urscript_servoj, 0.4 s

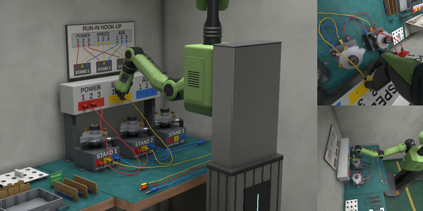R joints 61 -8 62 -97 -116, 728 -112 284, 63 -43 -65, -15 75 -64, 10, tips 15 29 125, 15 65 125, 7 44 70, -10 40 65. Torso joints 714. Base. Camera -1167 1240 733, 76 -62 -21, -64 -77 -1
servoj([1.0577, -0.1386, 1.0750, -1.6963, -2.0223])
rq_move(228)
set_thumb([0.015, 0.029, 0.125])
set_index([0.015, 0.065, 0.125])
set_middle([0.007, 0.044, 0.070])
set_ring([-0.010, 0.040, 0.065])
set_torso([0.714])
set_base([0.000, 0.000, 0.0000])

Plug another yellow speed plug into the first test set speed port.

servoj([0.8433, -0.0713, 1.5498, -1.8649, -1.8458])
rq_move(229)
set_middle([0.007, 0.043, 0.073])
set_ring([-0.010, 0.040, 0.066])
set_base([0.000, 0.000, 0.0001])
